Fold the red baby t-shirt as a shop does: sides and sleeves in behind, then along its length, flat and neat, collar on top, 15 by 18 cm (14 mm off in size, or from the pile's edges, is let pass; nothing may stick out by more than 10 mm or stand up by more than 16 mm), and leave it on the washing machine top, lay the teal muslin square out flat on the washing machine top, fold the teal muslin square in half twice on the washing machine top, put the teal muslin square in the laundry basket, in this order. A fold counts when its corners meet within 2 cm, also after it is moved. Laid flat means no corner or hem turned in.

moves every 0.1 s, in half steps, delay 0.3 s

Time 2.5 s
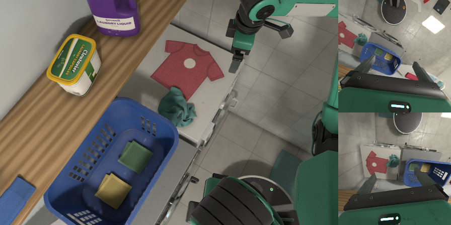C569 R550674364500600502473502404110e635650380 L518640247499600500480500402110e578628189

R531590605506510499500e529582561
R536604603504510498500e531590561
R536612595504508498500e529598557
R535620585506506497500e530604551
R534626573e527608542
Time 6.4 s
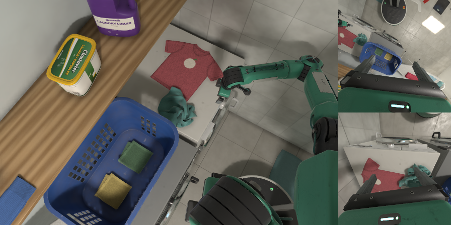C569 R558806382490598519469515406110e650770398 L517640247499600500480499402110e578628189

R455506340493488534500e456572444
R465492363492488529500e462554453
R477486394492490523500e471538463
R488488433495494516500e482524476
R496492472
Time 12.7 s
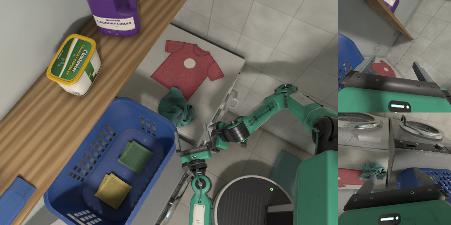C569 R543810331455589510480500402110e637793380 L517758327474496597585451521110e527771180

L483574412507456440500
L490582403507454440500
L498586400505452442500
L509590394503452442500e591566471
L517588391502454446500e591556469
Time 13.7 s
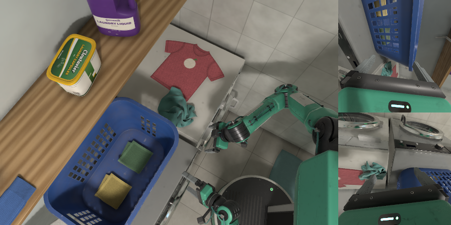C569 R543810331455589510480500402110e637793380 L517800277428548551470413540110e570808163

L549552412495466467500e566516479
L549544420494470471500e560512481
L546536430494474475500
L543530439494476479500
L536522451495482484500
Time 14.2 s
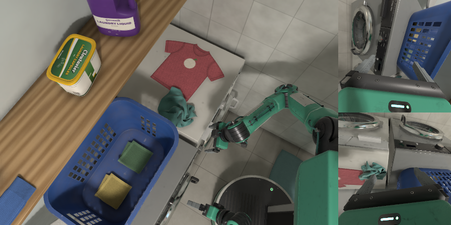C569 R543810331455589510480500402110e637793380 L530816253435572526433431526110e590813156

L529516460495486488500
L520510474497490492500
L511504485498494496500
L505500492498498498500
hold
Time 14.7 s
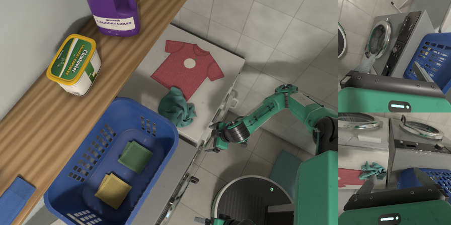C569 R543810331455589510480500402110e637793380 L538822241443581513420442517110e598813153

hold
L502500500
hold
Re505514486
Re513538459
Re517556435
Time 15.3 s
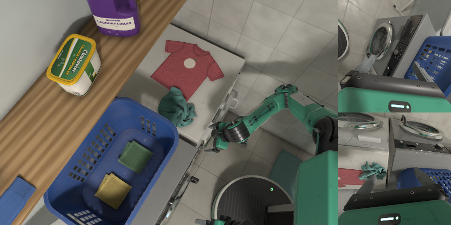C569 R543810331455589510480500402110e637793380 L539822240444582511420443517110e599813153

Re516560423
R502500496e513556419
R502500496500500500500e511554415
Re507550412
Re504544408
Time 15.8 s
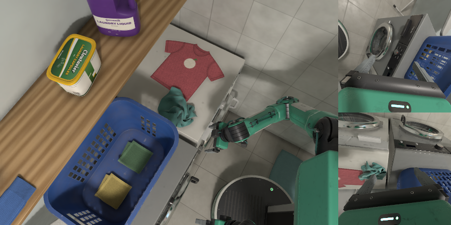C569 R543810331455589509480500402110e641805364 L539822240444582511420443517110e599813153

Re500540406
Re498534404
Re494530401
R502498498e492522407
Re493514439
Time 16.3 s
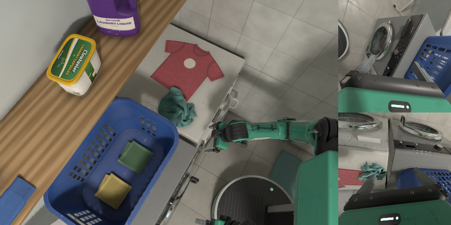C569 R543810331455589509480500402110e642817340 L539822240444582511420443517110e599813153

hold
L502498500
hold
hold
hold
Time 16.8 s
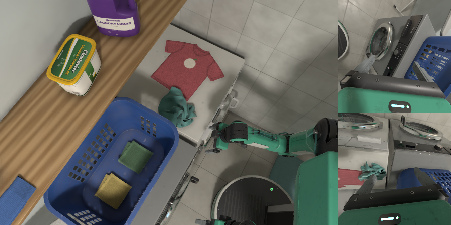C569 R543810331455589510479500402110e641820327 L539822240444582512420443517110e599813153

B504494496
B511484489
R500502504 B518471482
B524461476
B530453471
B533449467
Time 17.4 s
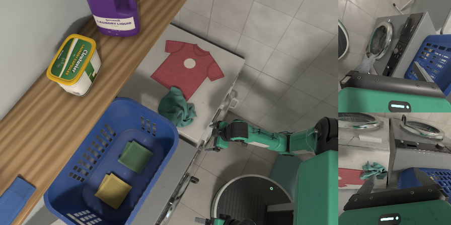C569 R543809339455588511476501403110e640820334 L536822248444582514420443519110e593813161

B534446465
B533447466
B530451469
B526457473
B521467479
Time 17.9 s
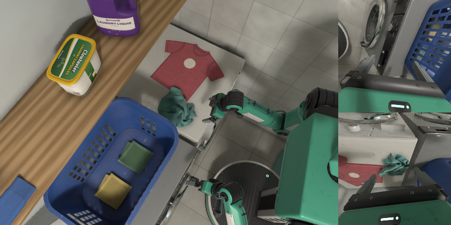C569 R544810377456589516466500406110e640820363 L527822288446582519423443528110e574813197

B514479486
B506491493
B501498498
B501499500
B501498499
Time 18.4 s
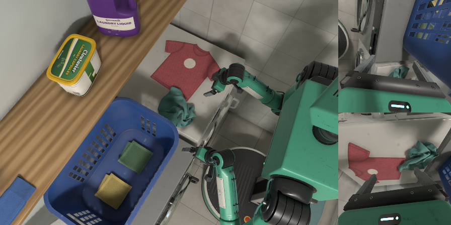C569 R548811405458589519459500409110e643820380 L525822317448582523425443534110e565813219

B502497498
B503496498
B504495497
B504495497
B504494496
